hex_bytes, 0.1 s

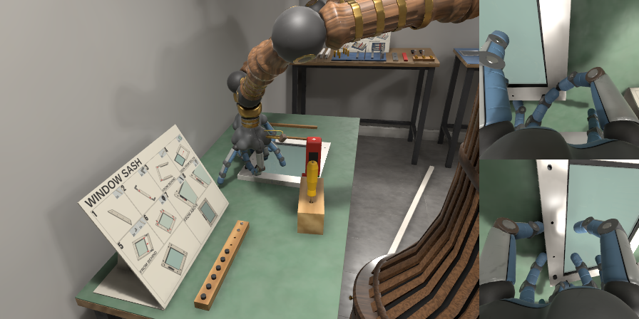R 35 623 1250, 21 97 -8, 40 -16 -90, 85, tips 0 -52 179, 52 0 179, 0 52 179, -52 0 179. L 8 623 1101, -1 100 2, 41 2 -91, 7, tips 0 13 162, 121 0 174, 0 -13 162, -121 0 175. Base. Camera 653, -3 46 89, 100 6 0

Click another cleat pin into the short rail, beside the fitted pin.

80080080080080080094D8008008008008008008008008008008008007FB7FE807800800800FFF800800800800800800800800800800800800800800800
